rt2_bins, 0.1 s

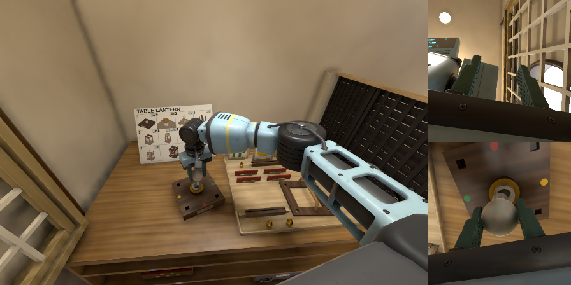R 558 -97 977, 0 -1 -100, -16 99 -1, 45. L 120 265 1047, 49 5 87, 4 100 -8, 52. Base. Camera 107 -26 1453, 78 -25 -57, -30 -95 0

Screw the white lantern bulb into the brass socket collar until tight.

0 128 129 128 127 128 129 174 128 128 128 128 128 128 135 128 128 128
